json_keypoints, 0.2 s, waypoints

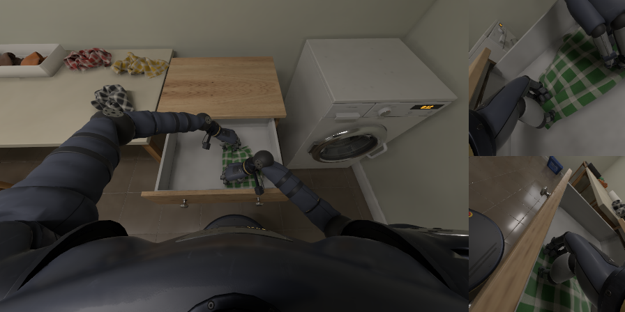R 344 2 690, 1 0 -100, -1 100 0, 30, tips 16 27 123, 21 70 125, 4 74 124, -13 70 122, -27 72 109. L 527 22 684, 1 -1 -100, 0 100 -1, 26, tips 15 -28 123, 21 -68 125, 4 -70 124, -13 -70 122, -28 -72 110. Base. Head 0 62. Camera 113 0 1378, 47 0 -88, 0 -100 0
{"right": {"points": [343.8, 2.1, 810.4, 344.6, -22.8, 690.4, 344.3, 27.1, 690.4], "thumb": [15.7, 27.1, 123.1], "index": [21.2, 70.4, 124.9], "middle": [3.9, 73.6, 124.5], "ring": [-12.7, 70.2, 121.5], "little": [-27.1, 72.2, 109.1]}, "left": {"points": [526.2, 23.8, 804.3, 526.9, 45.3, 684.0, 526.9, -1.0, 684.7], "thumb": [15.4, -27.9, 123.3], "index": [21.2, -68.0, 124.7], "middle": [4.5, -70.2, 124.1], "ring": [-12.7, -70.3, 121.7], "little": [-27.8, -72.1, 109.6]}, "base": [0.0, 0.0, 0.000], "head": [-0.001, 1.080]}

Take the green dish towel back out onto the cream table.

{"right": {"points": [345.0, 2.2, 808.5, 345.7, -20.8, 688.5, 345.4, 25.3, 688.5], "thumb": [15.6, 33.0, 122.3], "index": [21.2, 66.2, 124.4], "middle": [3.8, 71.9, 124.4], "ring": [-12.6, 68.4, 121.5], "little": [-27.2, 70.4, 109.0]}, "left": {"points": [526.0, 24.7, 799.1, 526.4, 51.5, 678.9, 526.4, -3.1, 679.2], "thumb": [14.9, -22.5, 124.3], "index": [21.2, -72.6, 125.4], "middle": [3.5, -71.2, 126.0], "ring": [-12.7, -71.6, 121.7], "little": [-27.8, -73.5, 109.6]}}
